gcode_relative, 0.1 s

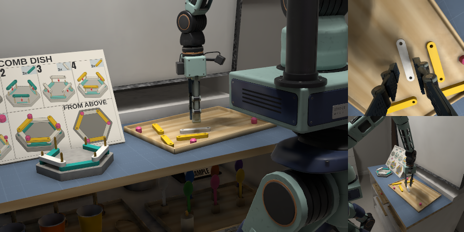R 494 24 63, 0 0 -100, -95 32 0, 30. Base. Camera -672 683 416, 86 -43 -26, -46 -89 -4

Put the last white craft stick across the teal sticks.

G91 G1 X-0.1 Y0.7 Z-6.9
